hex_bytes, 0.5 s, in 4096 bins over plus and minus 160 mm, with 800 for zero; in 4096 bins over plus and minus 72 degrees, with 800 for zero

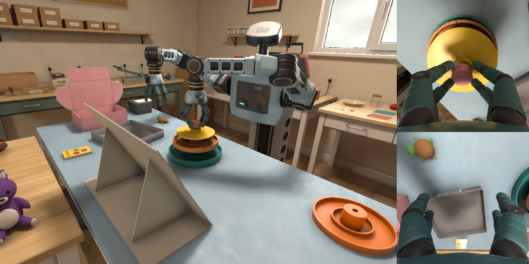R -204 268 1094, 0 100 0, 68 0 -73, 112, tips 19 -66 131, 19 66 131, -19 66 131, -19 -66 131. L -5 293 847, 0 100 0, -97 0 -22, 30, tips 18 23 131, 19 -23 131, -19 -23 131, -19 23 131. Base. Camera 438, 1 37 93, 100 -2 0

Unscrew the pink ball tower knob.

8008008008008008000008008008008008008008008008008008008007FD7F77FE7F97F4E7BBAE800800800800800800800800800800800800800800800
